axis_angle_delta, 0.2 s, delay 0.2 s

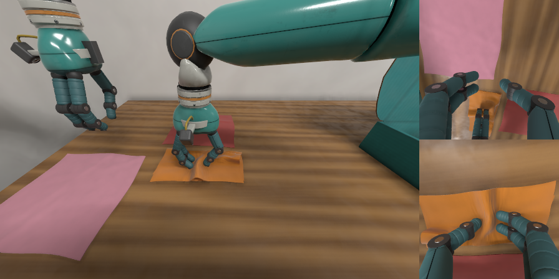R 446 27 818, 1 1 -100, 8 100 1, 22, tips 0 -20 145, 12 19 146, -12 18 147. L 462 222 924, 0 0 -100, 100 0 0, 33, tips 0 25 145, 12 -24 146, -12 -24 146. Base. Head 0 35. Camera 196 0 1055, 82 0 -57, 0 -100 0

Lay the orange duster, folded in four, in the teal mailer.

right position: 0.0 -0.1 -0.1; rotation: -0.96 0.25 -0.16 0.2; gripper: 1.0; thumb: 0.0 0.6 0.0; index: 0.0 -0.6 0.0; middle: 0.0 -0.7 0.0
left position: 0.0 0.0 0.0; gripper: 3.3; thumb: 0.0 0.1 0.0; index: 0.0 0.0 0.0; middle: 0.0 -0.1 0.0
base: 0.0 0.0 0.0
